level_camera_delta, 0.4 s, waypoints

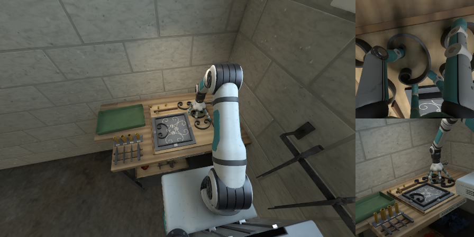R 156 819 662, 1 100 0, -78 0 -63, 78, tips 0 -50 146, 104 -34 137, 22 32 146, -30 43 146, -105 -34 136. Base. Camera 855, 0 80 60, 100 0 0

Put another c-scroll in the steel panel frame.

R500490500500500500486t500519496i493502504m491486495r510486497l509503505
